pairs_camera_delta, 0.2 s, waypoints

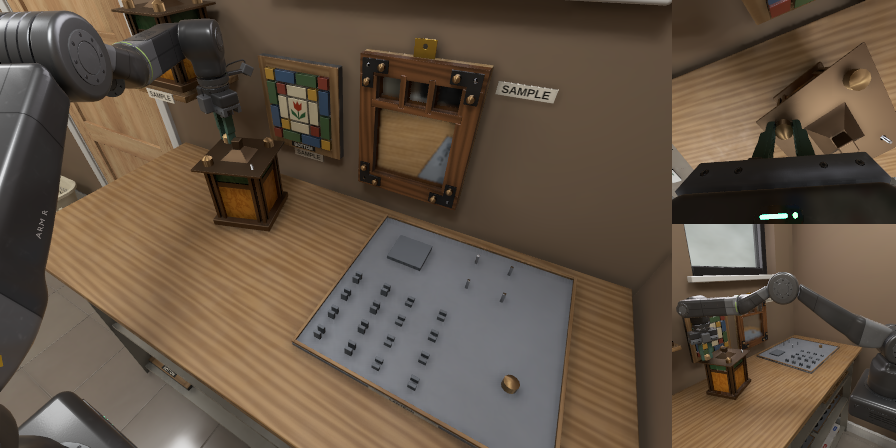R -275 -224 883, 3 75 66, 71 45 -54, 24. Base. Camera 596, -3 -75 -66

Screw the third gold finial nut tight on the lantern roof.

position x=-1 y=+1 z=-1 rotation rx=+0.2 ry=+21.5 rz=+18.8 grip=-24 | base forward=+0 left=+0 turn_left=+0.0
